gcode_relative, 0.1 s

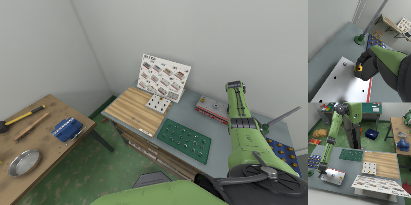R 454 -615 73, 10 3 -99, -72 -69 -9, 18, tips 16 30 124, 25 63 125, 5 63 125, -10 43 56. Base. Camera 127 -12 675, 63 -10 -77, -15 -99 0

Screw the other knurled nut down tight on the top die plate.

G91 G1 X0.0 Y0.0 Z0.0 A0.0 B0.0 C0.0 S4.4
M100 (thumb) -5.0 -18.0 7.0
M100 (index) 2.0 8.0 3.0
M100 (middle) 0.0 7.0 3.0
